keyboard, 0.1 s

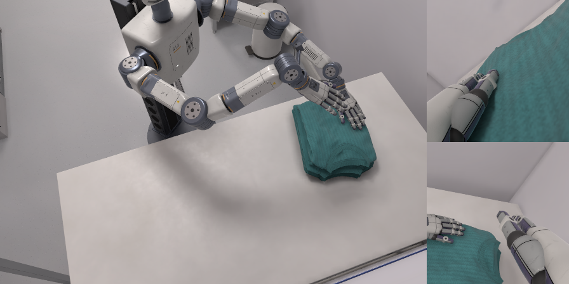R 315 994 679, 8 99 12, 96 -4 -28, 29, tips 56 104 74, 27 143 96, 4 154 102, -18 145 97, -40 123 85. L 526 1304 784, 15 94 -32, -39 35 85, 30, tips 55 -104 75, 27 -144 97, 4 -153 102, -17 -145 97, -39 -120 88. Base. Camera 1333, -3 89 46, 100 4 0

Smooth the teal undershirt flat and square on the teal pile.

L> f2 x1
